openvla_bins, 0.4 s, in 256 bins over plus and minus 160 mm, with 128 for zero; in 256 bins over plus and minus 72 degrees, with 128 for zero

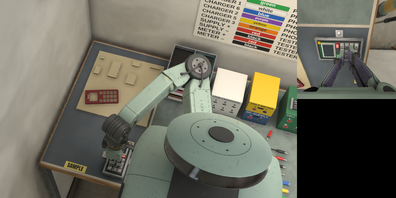R -113 214 1583, -5 50 86, -26 83 -50, 9. Base. Camera 1525, 5 -51 -86

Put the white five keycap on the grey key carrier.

128 130 130 128 128 128 14 128 128 128
